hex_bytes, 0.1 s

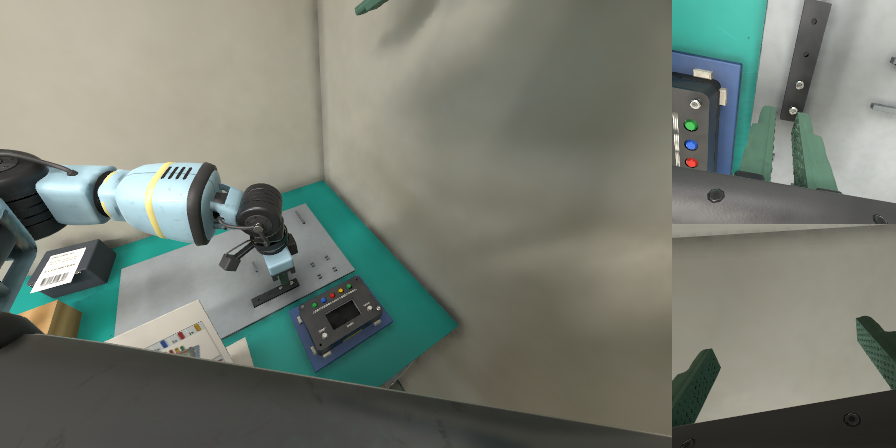R 26 -43 506, -45 33 83, 30 93 -21, 110. L -127 466 286, 0 100 0, -47 0 88, 15. Base. Camera 1418, 0 71 70, 100 0 0

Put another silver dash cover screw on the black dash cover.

80080080080080080000082282685A800800800DD5800800800
